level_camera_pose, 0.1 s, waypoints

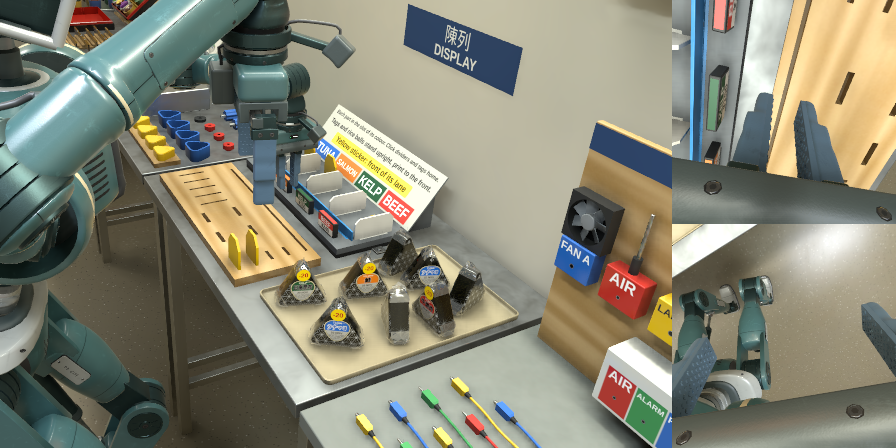R -68 312 652, 0 100 0, 25 0 -97, 110. L -59 604 1204, 1 100 1, -87 1 -49, 18. Base. Camera 725, 3 50 86, 100 -7 0
R483578413500600500525500403110 L485651551501600501413501451018 B500500500

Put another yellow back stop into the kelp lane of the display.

L477653530499600500413500450018
